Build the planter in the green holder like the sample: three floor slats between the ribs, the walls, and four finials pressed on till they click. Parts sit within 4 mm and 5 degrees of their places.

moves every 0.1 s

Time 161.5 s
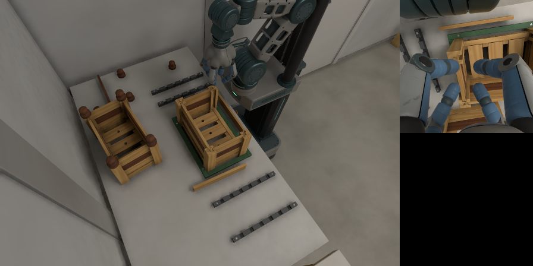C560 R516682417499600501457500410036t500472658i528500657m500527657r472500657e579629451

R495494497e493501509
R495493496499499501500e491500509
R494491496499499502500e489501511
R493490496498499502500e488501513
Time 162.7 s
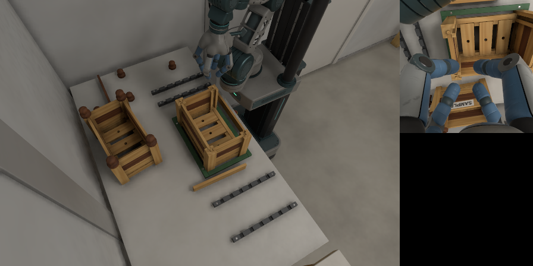C560 R510667412491599489464486408036t500472658i528500657m500527657r472500657e559631469

R500485499495497500500e472501523
R500487499495497499500e470500522
R501491498496498498500e468499521
R501497496498498498500e467497518
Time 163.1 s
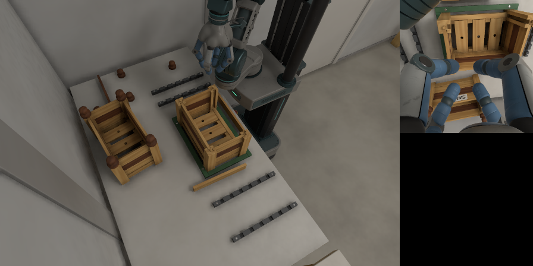C560 R510661411493598482468481407036t500472658i528500657m500527657r472500657e547631478

R501504493500498497500e466495514
R503510491501499497500e465493510
R505514490502499497500e466492508
R508516491503499497500e467492505
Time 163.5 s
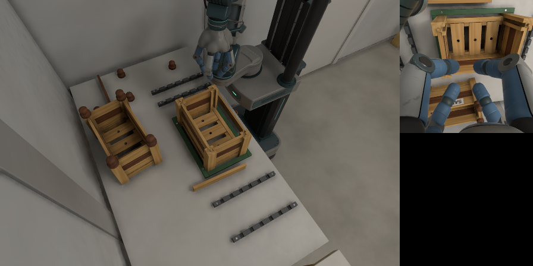C560 R511665408497599484469483407036t500472658i528500657m500527657r472500657e533628482

R511518493504499498500e469492503
R513519494504499498500e472493502
R516518497503500498500e473493501
R518518499503500498500e475494501
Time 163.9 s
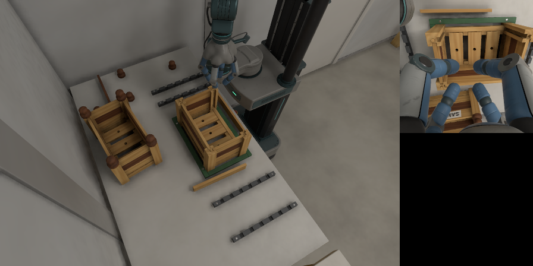C560 R517673406499599490469490405036t500472658i528500657m500527657r472500657e522625482

R519517502503499499500e478494501
R520516504503499499500e482495500
R521515505503499499500e486494501
R521515506502499500500e488497499
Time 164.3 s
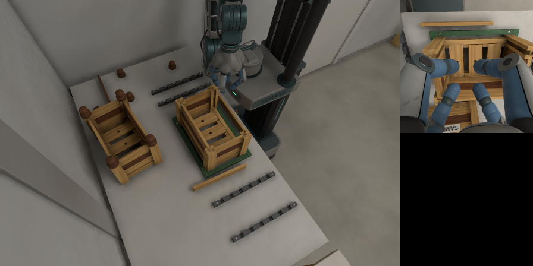C560 R524680407500600495469495405036t500472658i528500657m500527657r472500657e514622482

R519514507502499500500e491497498
R517513508502499499500e495497501
R515511509502499499500e496497500
R513510508502500499500e498498499
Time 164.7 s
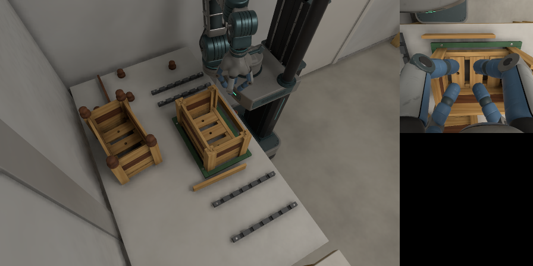C560 R532686411500600497470498405036t500472658i528500657m500527657r472500657e511621481

R512509506502500500500e498498498
R510507506e498498500
R507505506
R505504504501500499500
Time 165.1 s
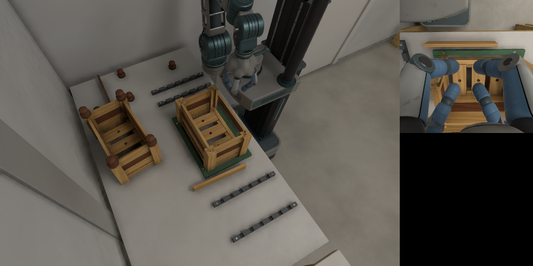C560 R536690413499600499470499405036t500472658i528500657m500527657r472500657e510621481

hold
hold
hold
R500510501
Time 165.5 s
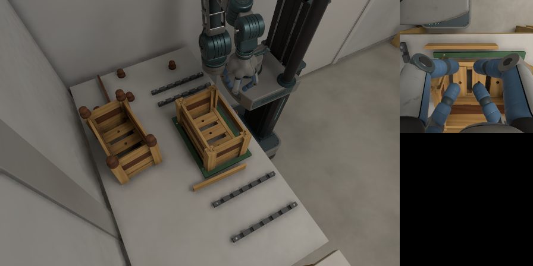C560 R536690414500600500470500405036t500472658i528500657m500527657r472500657e510621481

R500523500
R499539501
R499551500
R499556501
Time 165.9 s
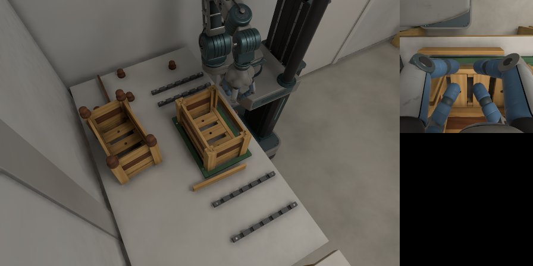C560 R536705414500600501470501405036t500472658i528500657m500527657r472500657e511620478

R499554501
R499543501
R500529500e510498487
R500514500
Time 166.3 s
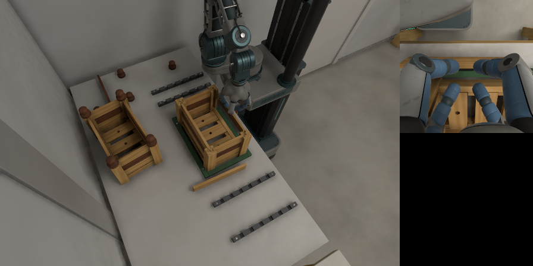C560 R536724414500600501470501405036t500472658i528500657m500527657r472500657e515619470

hold
R500500499499499500500
hold
R500500501
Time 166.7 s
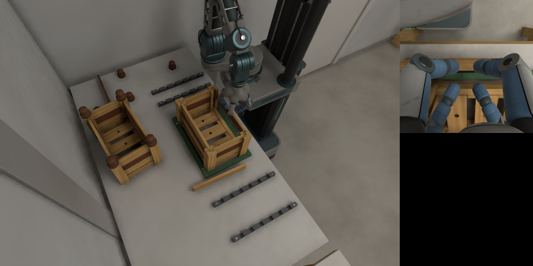C560 R536725414500600500471500404036t500472658i528500657m500527657r472500657e516619469

R500504501
R499510501
R499515501
R500517500
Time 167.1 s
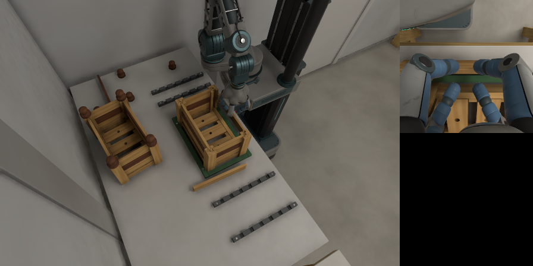C560 R536729414500600500471500404036t500472658i528500657m500527657r472500657e516619467

R500517500
R500516500e507504491
R500511501
R500505501
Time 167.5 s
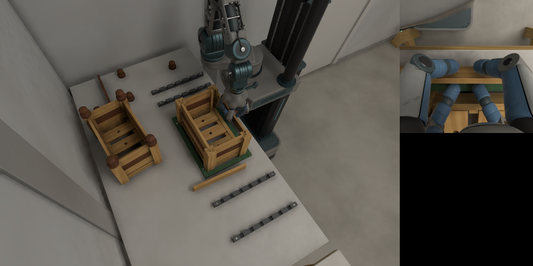C560 R536735414500600500471500404036t500472658i528500657m500527657r472500657e519620463

hold
hold
Rt500506500i495500500m500495500r505500500
hold
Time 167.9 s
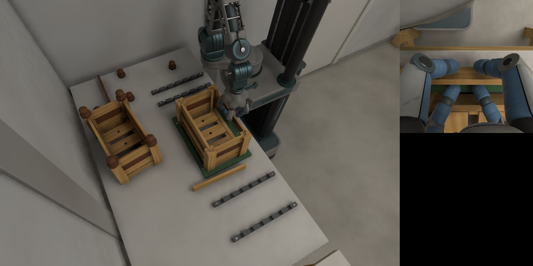C560 R536736414500600500471500404034t500473658i527500657m500527658r473500658e519620463

Rt500506500m500495500r505500500
Rt500506500i495500500m500495500r505500500
Rt500506500i495500500m500495500r505500500
Rt500506500i495500500m500495500r505500500
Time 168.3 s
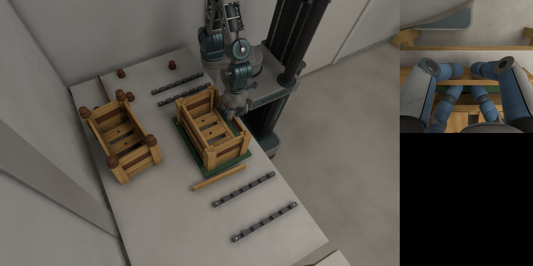C560 R536736414500600500471500404020t500481658i521500657m500520658r479500658e519620463

Rt500501499i495500500m500495500r505500500
Ri495500500m500500499r500500499
Rt500507497i494500497m500492496r508500496
Rt500517492i480500489m500478488r522500488
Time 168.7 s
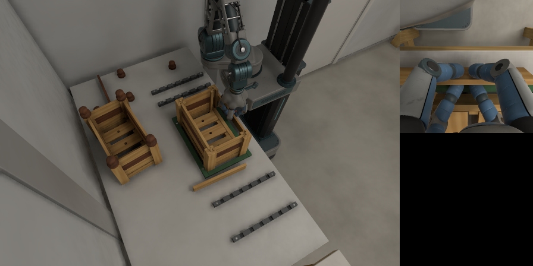C560 R536736414500600500471500404018t500482657i517500658m500519658r481500658e519620463

Rt500525486i469500478m500466478r534500478
Rt500525484i466500475m500464474r537500474
Rm500465475
Rt500524485
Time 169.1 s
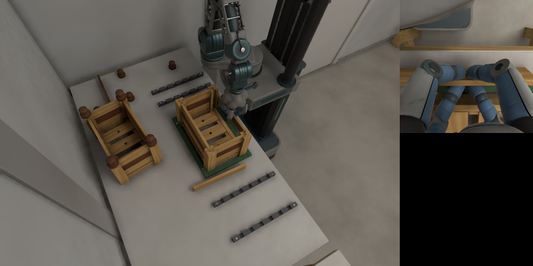C560 R536736414500600500471500404012t500485657i515500656m500516657r483500657e519620463

hold
hold
R500491500
R500480500
R500467500
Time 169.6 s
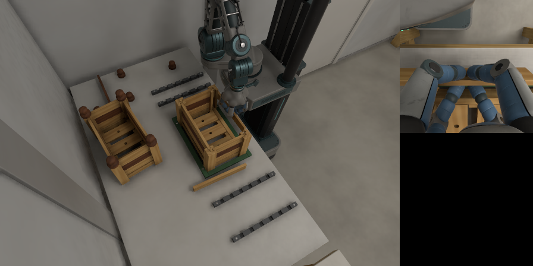C560 R536730414500600500471500404012t500485657i515500656m500516657r483500657e518620466

R499458499
R499449496
R498442492
R496439487
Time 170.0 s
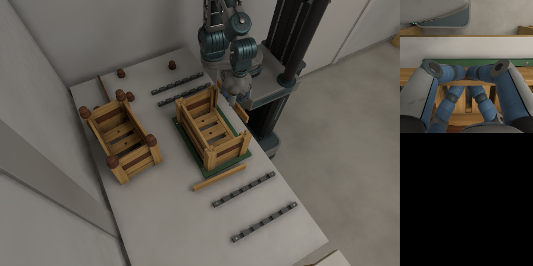C560 R535707412500600499471499404012t500486657i515500656m500516657r483500657e514619477

R494441481501501500500
R492450472
R490463465
R490485465
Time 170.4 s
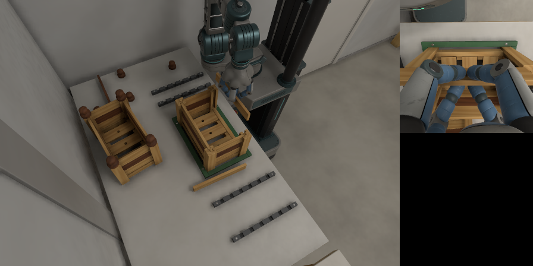C560 R532689400501600500470500405012t500486657i515500656m500516657r483500657e515619472

R492504471
R495514484
R498516494
R500511500
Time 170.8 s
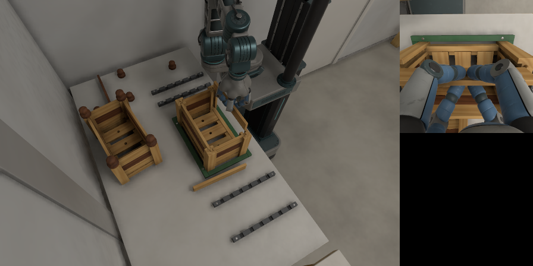C560 R530694394500600500470501405012t500486657i515500656m500516657r483500657e516619464

R500504500
hold
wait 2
R500504500
R500509500500501500500
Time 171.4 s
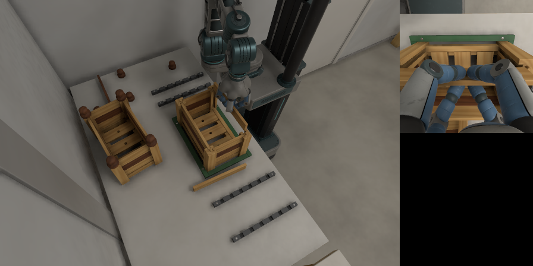C560 R530695394500600500470500405012t500486657i515500656m500516657r483500657e516619464

R500510500t500523486m499465475
R500509500m499465475
Rm499465475
Rm499465475
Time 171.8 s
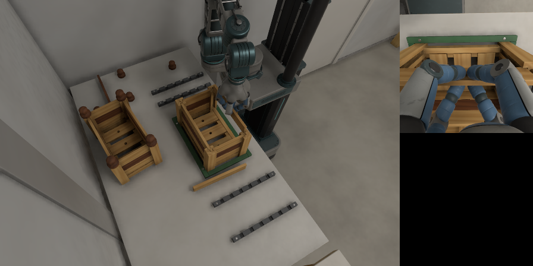C560 R530699394500600500469500405012t500485657i515500656m500516657r483500657e516619463

Rm499465475
Rm499465475
Rm499465475r536500474
R500505500m499465475
R500514500m499465475
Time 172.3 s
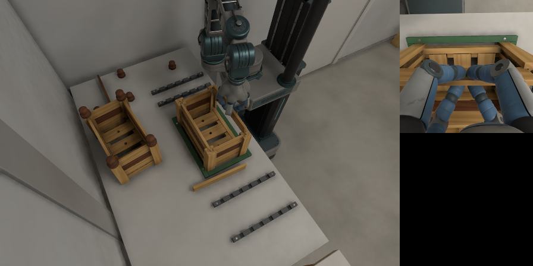C560 R530700394500600500469500405012t500485657i515500656m500516657r483500657e516619463

R500523500m498465476
R500529500m498465476
R500532501m498465476
R500533501m498465476
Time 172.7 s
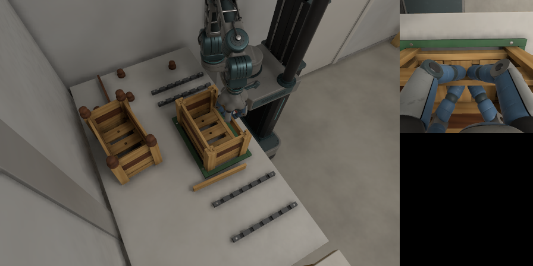C560 R530713394500600500469500405012t500485657i515500656m500516657r483500657e517620460

R500533500m498465476
R500531500m498465476
R500526500m498465476
R500519501m498465476
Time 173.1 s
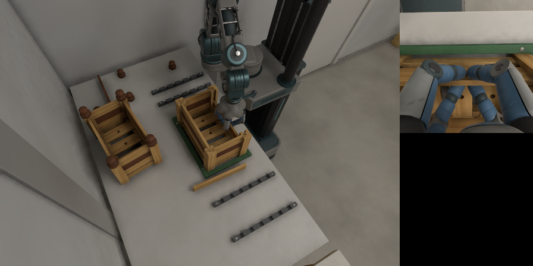C560 R530725394500600500469500405012t500485657i515500656m500516657r483500657e518621454

R500511501t500512494i482500490m499481490r520500489
R500504500t500499500i499500500m500500499r501500500
R500501500t500498500i502500500m500502500r498500500
Rt500496500i504500500m500504500r496500500
Rt500490500i510500500m500509500r490500500
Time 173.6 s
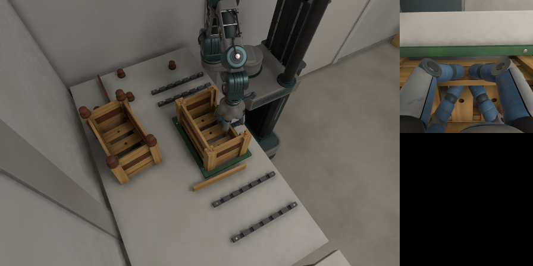C560 R530727394500600500469500405018t500482657i518500657m500519657r480500657e518622453

Rt500488500i511500500m500511500r490500500
Rt500491500m500507500
Rt500497500i503500500m500503500r498500500
hold
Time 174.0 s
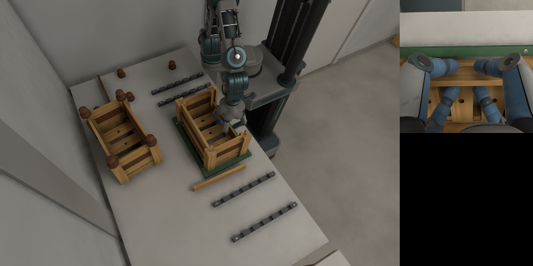C560 R530727394500600500469500405037t500472657i528500657m500528657r472500657e518622453

Rm500499500
Rr501500500
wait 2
R500491500
R500480500t500498500i503500500m500503500r497500500
R496470501
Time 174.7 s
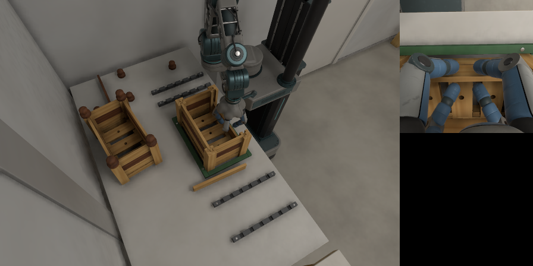C560 R530723394500600500469500405037t500472657i528500657m500528657r472500657e518621455

R490464504
R477460508
R465459513
R456463516
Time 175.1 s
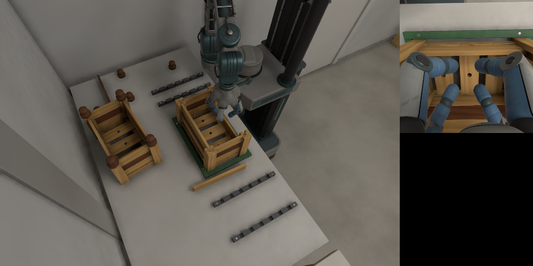C560 R523709396500600500469500405041t500470657i530500657m500530657r470500657e515619466

R451469518
R447476519
R445480520
R444484521
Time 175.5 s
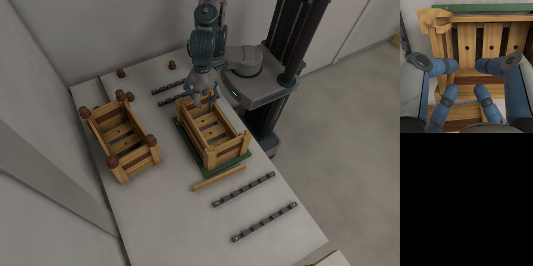C560 R499695405501600500469500405041t500470657i530500657m500530657r470500658e514619474

R444486521501499501500
R443489521
R442492520500500501500
R442495521
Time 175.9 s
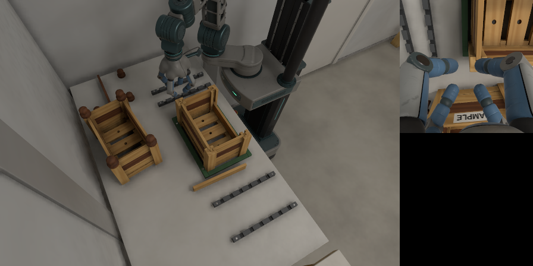C560 R475690413501600500470500405041t500470657i530500657m500530657r470500658e511619475

R442497521e480506496
R442499521
R441501521
R441503520
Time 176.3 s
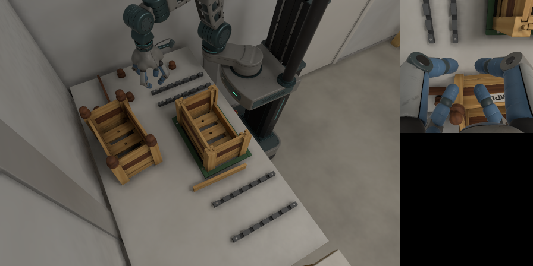C560 R454689421501600500470500405041t500470657i530500657m500530657r470500658e501622473

R442506520
R442508521500499501500
R443511521
R443515520
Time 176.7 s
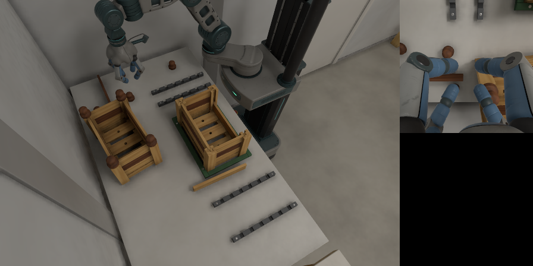C560 R426692430501600500471500404041t500470657i530500657m500530657r469500658e486628469

R444518519
R445523518
R447528518
R452535517
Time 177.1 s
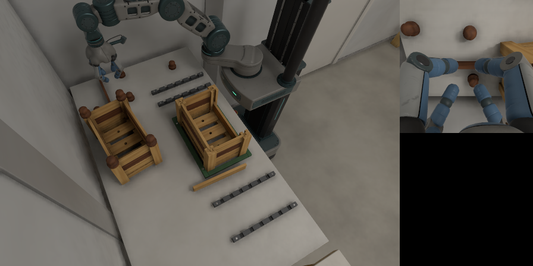C560 R406699437501600500471500404041t500470657i530500657m500530657r469500658e469640465

R458542514
R468547510
R478547506
R489539502
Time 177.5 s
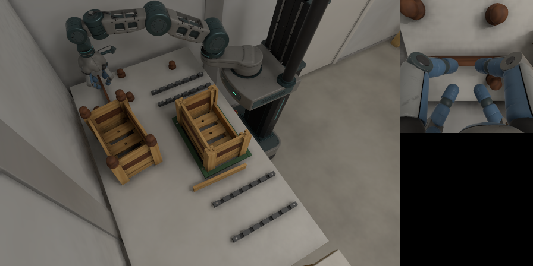C560 R389719443501600500471500404041t500470657i530500657m500530657r469500658e458654464

R496528500
R499514499
R500505499
hold
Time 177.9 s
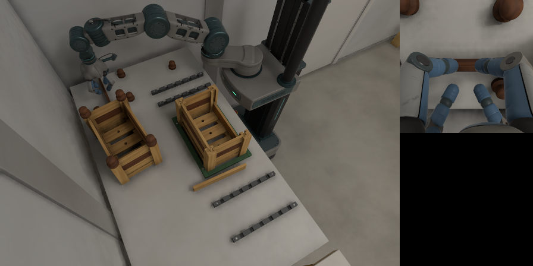C560 R388727443500600500471500404041t500470657i530500657m500530657r469500658e457656464

hold
hold
R499506503e499505504
R498513506
